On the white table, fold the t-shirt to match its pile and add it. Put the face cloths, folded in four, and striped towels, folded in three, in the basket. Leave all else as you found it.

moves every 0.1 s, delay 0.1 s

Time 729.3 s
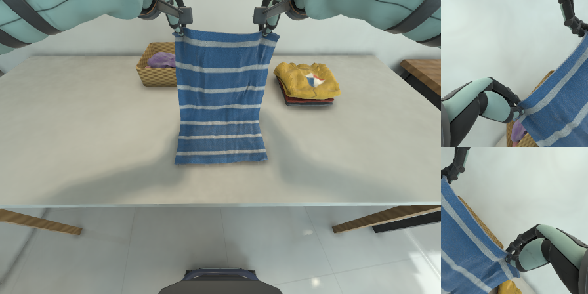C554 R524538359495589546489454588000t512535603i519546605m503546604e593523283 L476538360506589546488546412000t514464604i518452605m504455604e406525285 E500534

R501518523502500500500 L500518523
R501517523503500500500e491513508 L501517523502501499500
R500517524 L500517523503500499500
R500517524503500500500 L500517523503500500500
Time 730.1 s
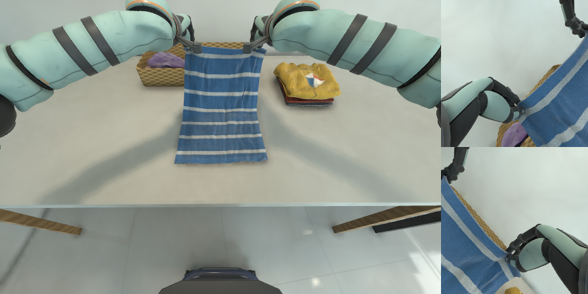C554 R524554381494586551490449585000t512535603i519546605m503546604e585534288 L476554381507586550488551415000t514464604i518452605m504455604e413535290 E500534

R500515524503500500500 L500516523503500500500
R500513521503500500500 L500513521503500500500
R500512518503500501500 L500511518503500499500
R501508513 L500507514
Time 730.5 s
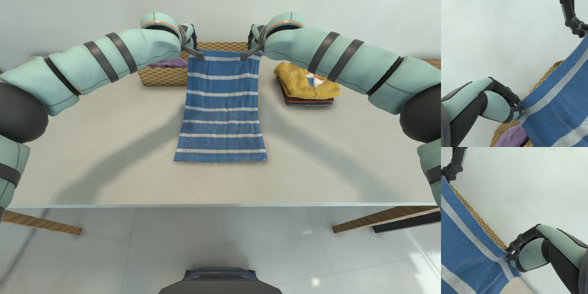C554 R524562393494584554490445583000t512535603i519546605m503546604e577541292 L477562393508584554488555417000t514464604i518452605m504455604e422541293 E500534

R501504508502500500500 L500505509502500500500
R500501503 L500501503
Lt500487494
hold
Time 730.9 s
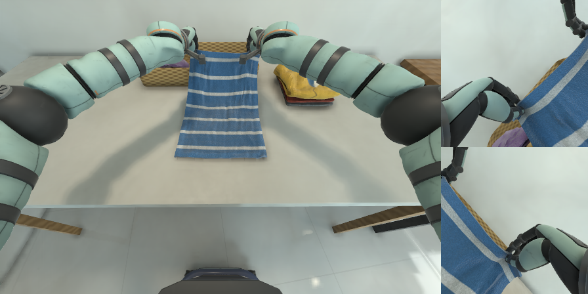C554 R524564396493583556490444582000t512535603i519546605m503546604e575542293 L477564397508582556488557418000t514464604i518452605m504455604e424543294 E500534

hold
hold
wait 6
R499499495 L499499494
R498499490499501500500 L498499490499500500500
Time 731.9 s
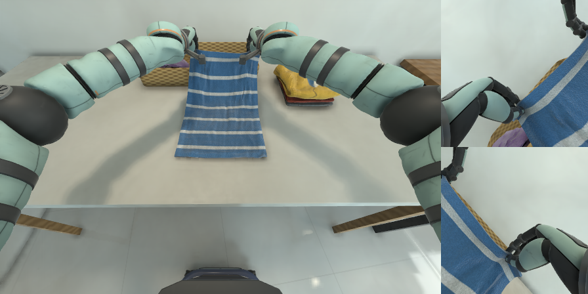C554 R524564396494583556490444582000t512535603i519546605m503546604e575542292 L477564396508582556488557419000t514464603i518452605m504455604e424543294 E500534

R498500485498501500500e505498499 L497500485498500500500
R497501481498500500500e508497498 L497501481498499500500
R497503478497500500500 L497503478497499500500
R498504476497500500500 L498505476496500501500
